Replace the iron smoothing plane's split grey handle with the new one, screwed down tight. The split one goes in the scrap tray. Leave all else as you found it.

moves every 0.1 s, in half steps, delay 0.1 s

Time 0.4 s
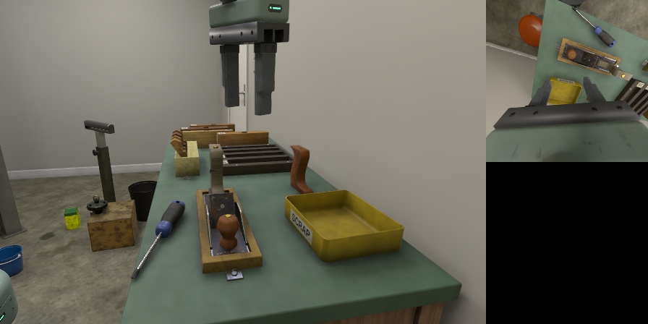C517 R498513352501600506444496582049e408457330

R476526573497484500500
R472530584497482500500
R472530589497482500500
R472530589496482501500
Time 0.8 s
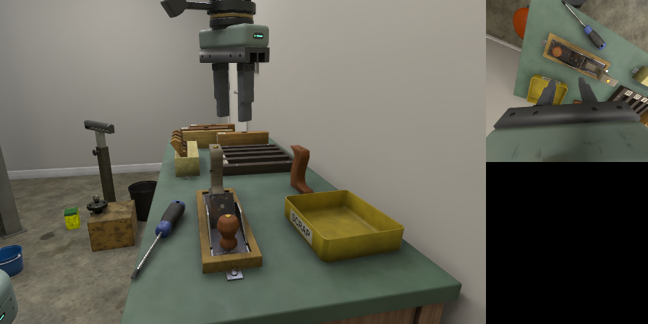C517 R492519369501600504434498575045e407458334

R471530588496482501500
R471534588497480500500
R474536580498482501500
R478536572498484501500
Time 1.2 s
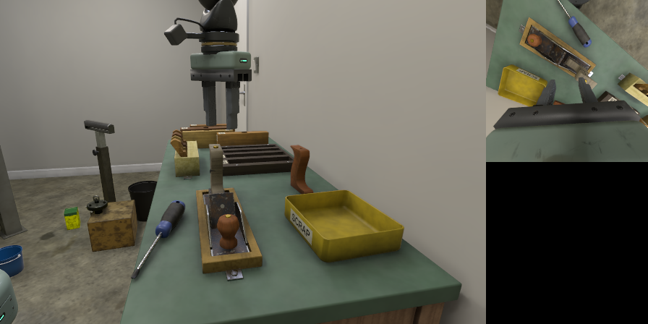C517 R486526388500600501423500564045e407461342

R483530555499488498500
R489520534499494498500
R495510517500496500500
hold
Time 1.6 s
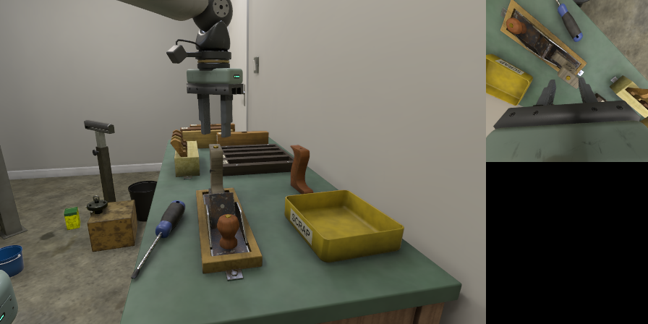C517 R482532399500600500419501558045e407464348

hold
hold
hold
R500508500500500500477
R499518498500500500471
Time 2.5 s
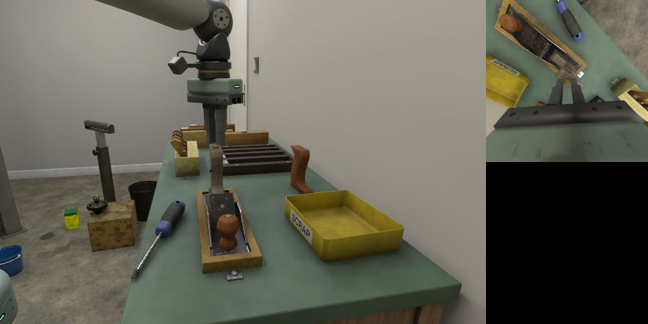C517 R482537399500600500418500558016e408464349

R500510500
hold
hold
R500502500500500500484
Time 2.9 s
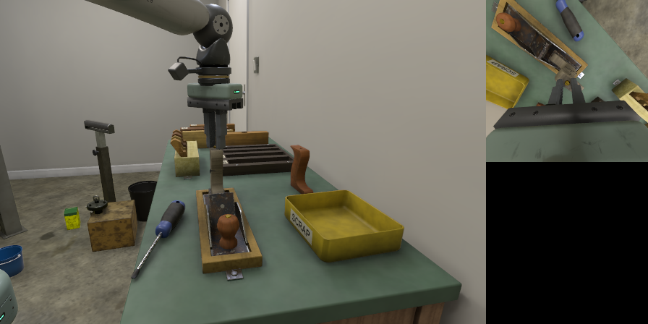C517 R482539399500600500418500558016e408465350

R500500500500494500500
R500500500500454500500
R500498500500412500500
R500498500500396500500
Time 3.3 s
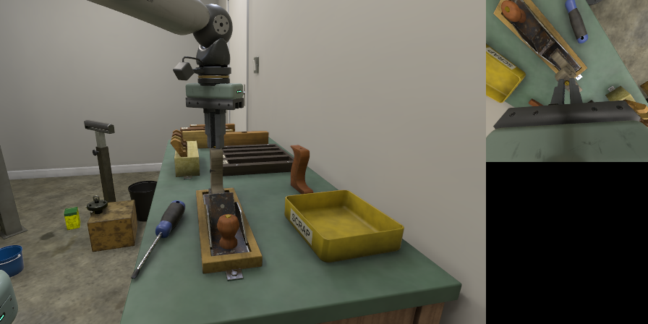C517 R482538399500600500407500536009e408464349

R500498500500392500500
R500498500500392500500
R500498500500392500500
R500498500500392500500
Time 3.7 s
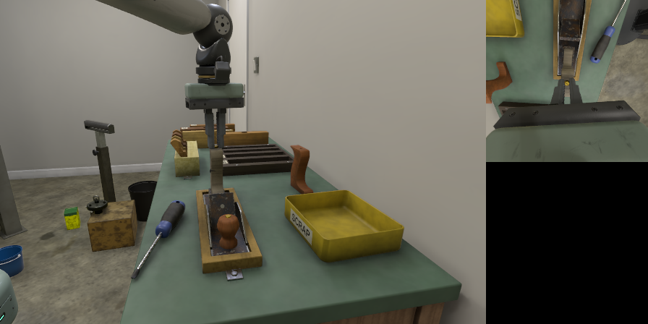C517 R482538399500600500411500455009e411464345

R500498500500392500500
R500498500500392500500
R500498500500392500500
R500498500500394500500
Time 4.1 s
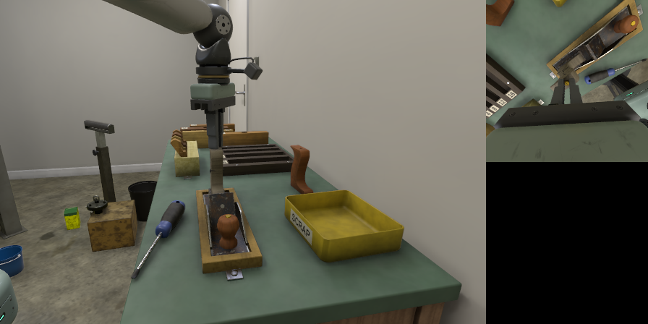C517 R482538399500600500474500404009e413463342

R500498500500394500500
R500498500500392500500
R500498500500392500500
R500498500500392500500
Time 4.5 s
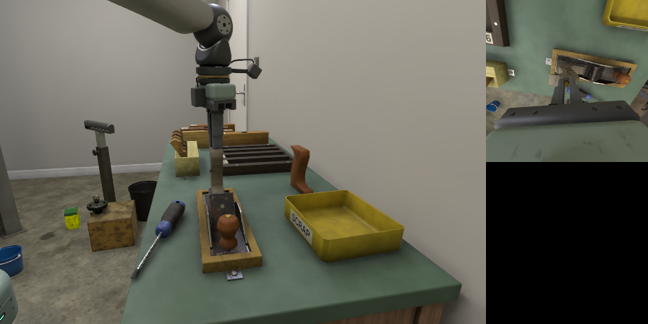C517 R482538399500600500553500415009e416463339

R500498500500392500500
R500498500500392500500
R500498500500392500500
R500498500500392500500
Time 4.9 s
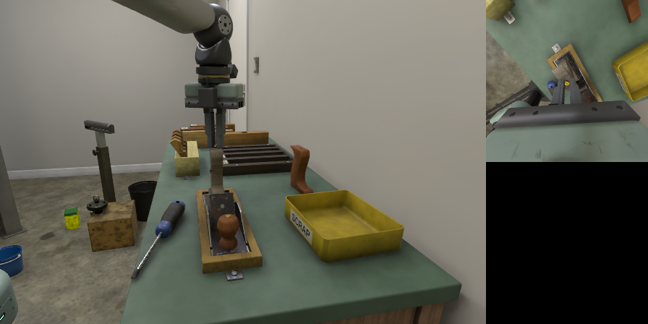C517 R482538399500600500599500483009e419464336

R500498500500392500500
R500498500500392500500
R500498500500392500500
R500498500500392500500e509502492
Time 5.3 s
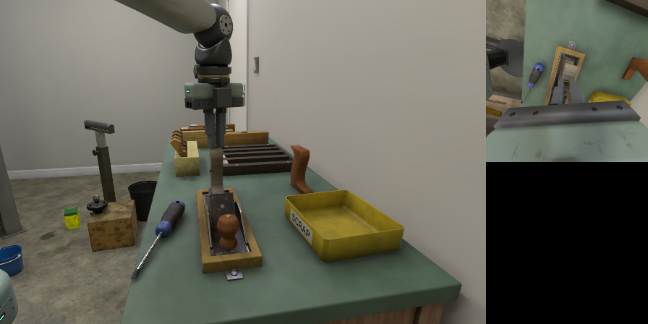C517 R482538399500600500579500562009e422464334

R500498500500392500500
R500498500500392500500
R500498500500392500500
R500498500500392500500
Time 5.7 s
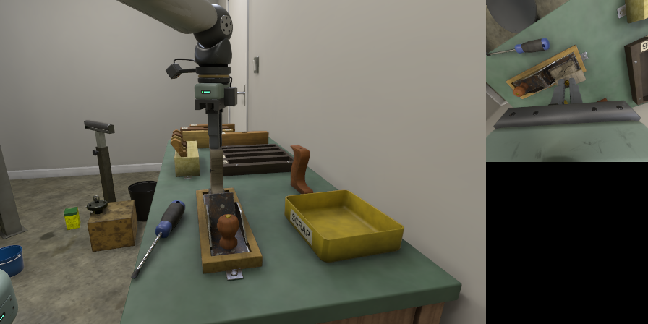C517 R482538399500600500507500600009e424465331

R500498500500400500500
R500498500500440500500
R500498500500480500500
hold
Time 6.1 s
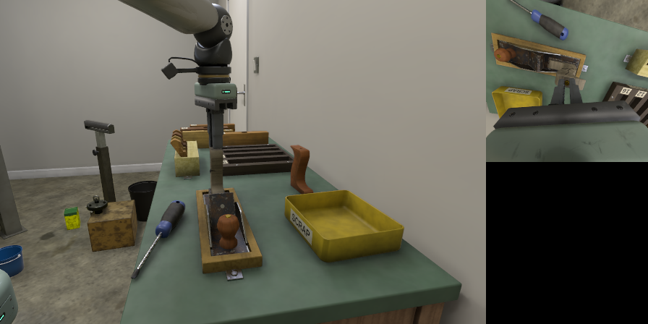C517 R482538399500600500451500587009e427466328

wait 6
R500496500500500500510
hold
hold
hold
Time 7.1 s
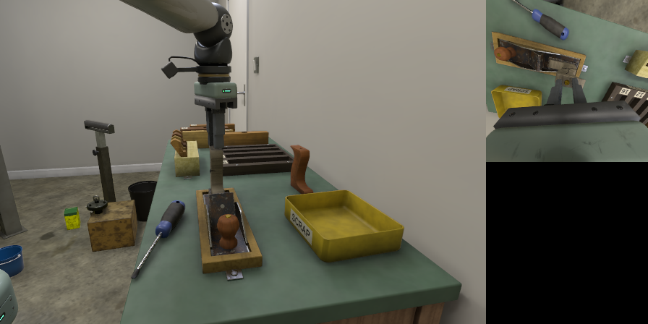C517 R482538399500600500451500587019e427466328

R500502500500524500500
R500502500500570500500
R500500500500598500500
R500500500500606500500
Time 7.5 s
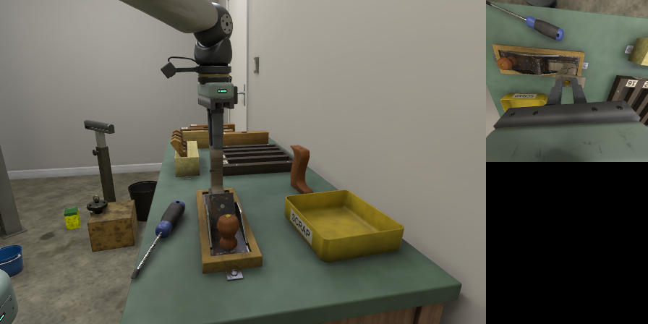C517 R482538399500600500474500597019e426465329

R500500500500608500500
R500500500500608500500
R500500500500608500500
R500500500500608500500
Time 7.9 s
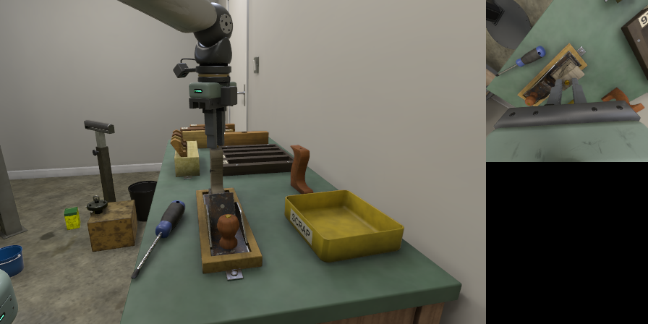C517 R482538399500600500553500585019e423464332

R500500500500608500500
R500500500500608500500
R500500500500608500500
R500500500500608500500
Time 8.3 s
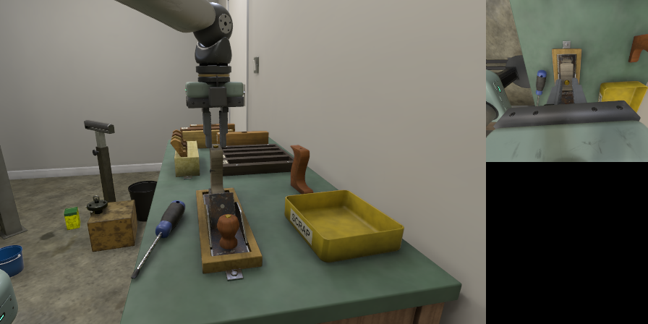C517 R482538399500600500599500517019e420464335

R500500500500608500500
R500500500500608500500
R500500500500608500500
R500500500500608500500
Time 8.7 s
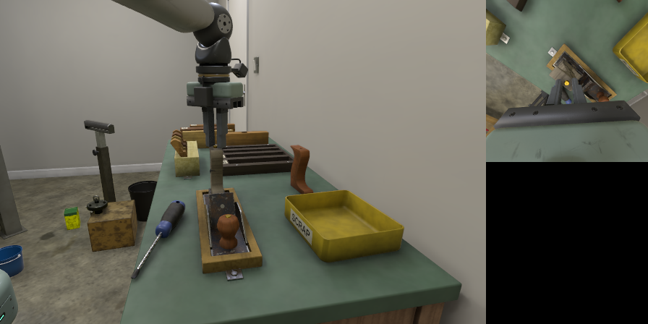C517 R482538399500600500579500438019e417463338

R500500500500608500500
R500500500500606500500
R500500500500606500500
R500500500500608500500
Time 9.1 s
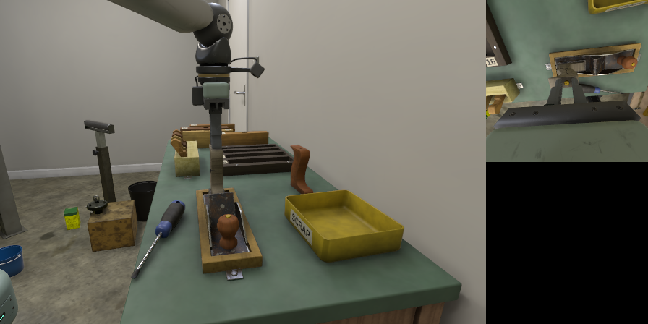C517 R482538399500600500507500400019e415463341

R500500500500608500500
R500500500500608500500
R500500500500608500500
R500500500500608500500
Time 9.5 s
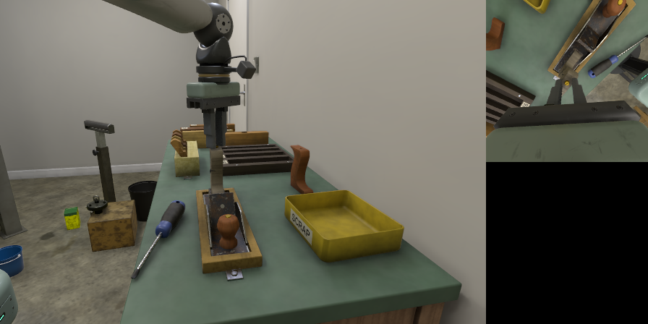C517 R482538399500600500431500428019e413464344

R500500500500608500500
R500500500500608500500
R500500500500608500500
R500500500499608498500e483504521
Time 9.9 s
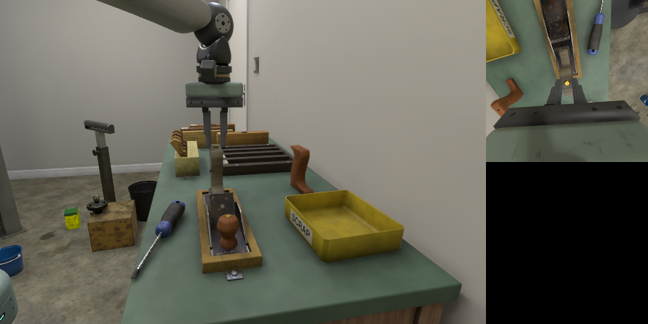C517 R482538399500600500400500503019e410464347

R500500500499582498500
R498500501500538500500
hold
hold
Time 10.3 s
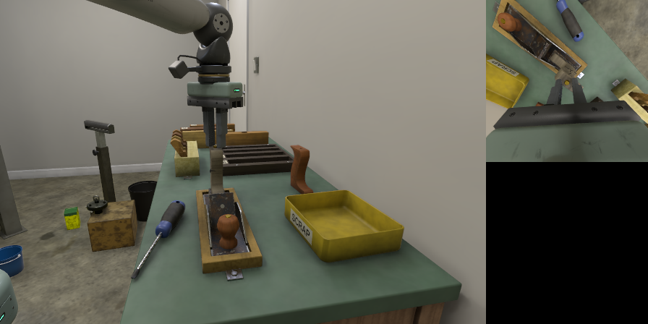C517 R482538399500600500419500558019e408465350

R500500500500498500481
hold
R500500500500500500500
hold
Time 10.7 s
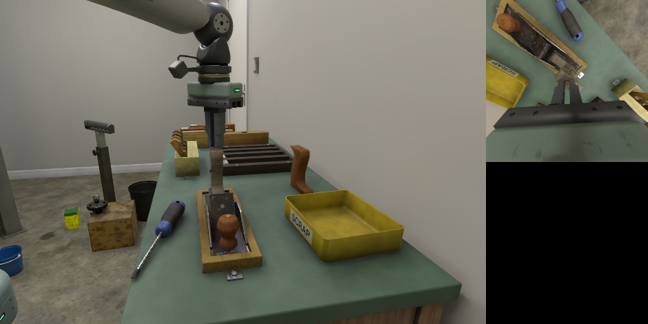C517 R482538399500600500418500558009e408465350

R500500500500476500500
R500500500500430500500
R500500500500400500500
R500500500500394500500
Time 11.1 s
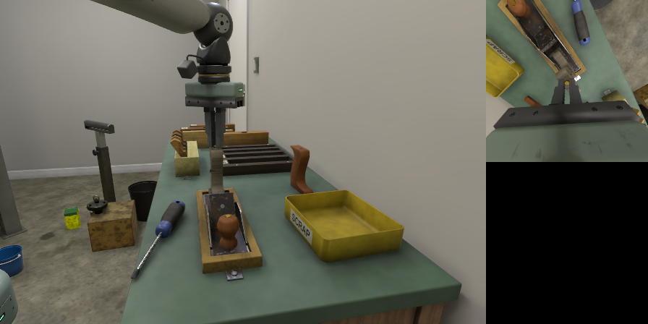C517 R482538399500600500403500526009e409464349

R500500500500394500500
R500500500500392500500
R500500500500392500500
R500500500500392500500
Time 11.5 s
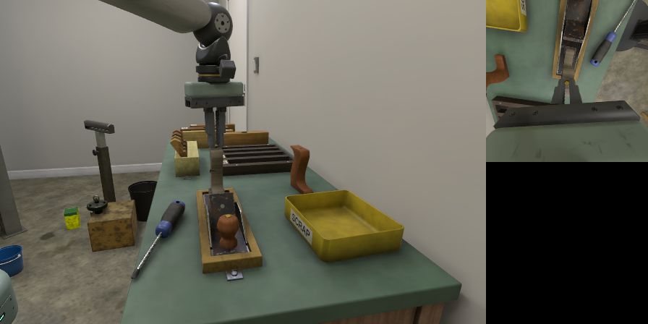C517 R482538399500600500416500446009e411464345

R500500500500392500500
R500500500500392500500
R500500500500392500500
R500500500500392500500
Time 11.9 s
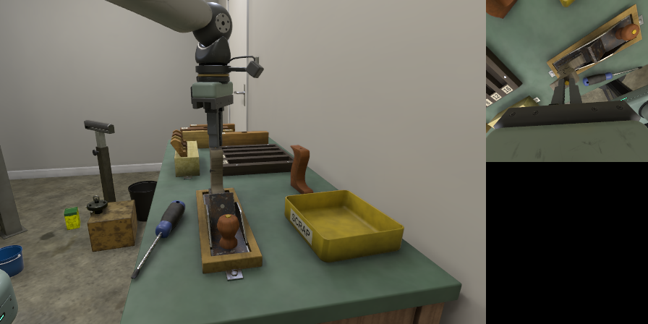C517 R482538399500600500484500401009e414463342

R500500500498394501500
R500500500498392501500
R500500500500392500500
R500500500500392500500
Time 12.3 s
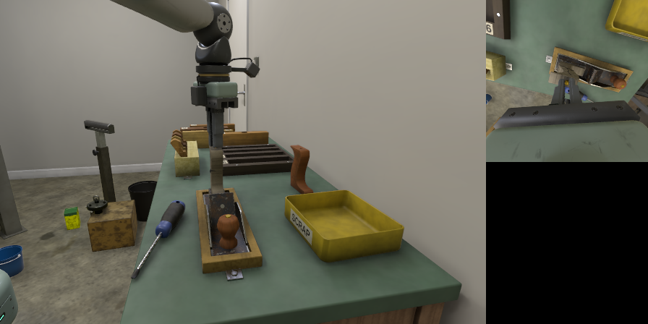C517 R482538399500600500562500422009e416463339

R500500500500392500500
R500500500500392500500
R500500500500392500500
R500500500500392500500
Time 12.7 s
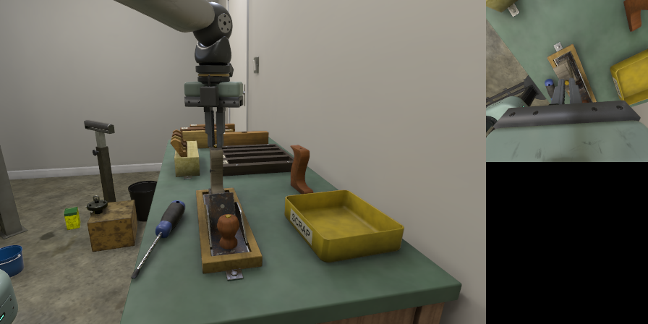C517 R482538399500600500600500494009e419463336

R500500500500394500500
R500500500500394500500
R500500500498392501500
R500500500498392501500
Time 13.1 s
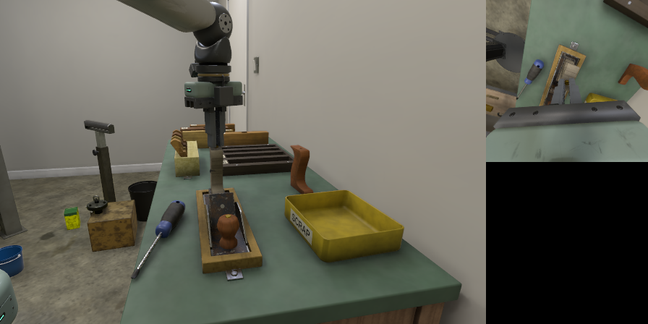C517 R482538399500600500572500569009e422464333

R500500500500392500500
R500500500500392500500
R500500500500392500500e511504491
R500500500501392502500
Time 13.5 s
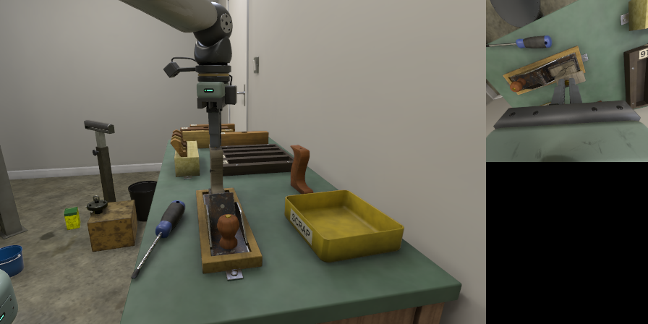C517 R482538399500600500497500600009e425465330

R500500500501416502500
R500500500500462500500
R500500500500492500500
hold
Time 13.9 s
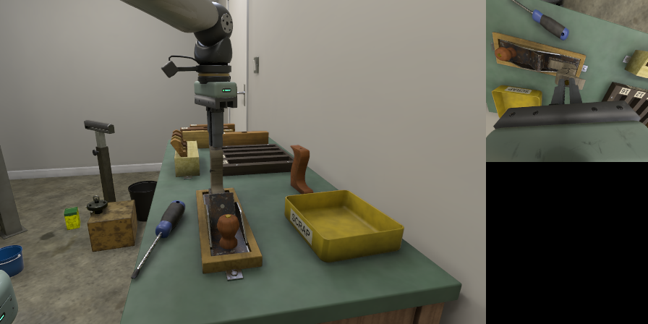C517 R482538399500600500451500587009e427466328

hold
hold
hold
R500502500
hold
hold
R500502500500500500511
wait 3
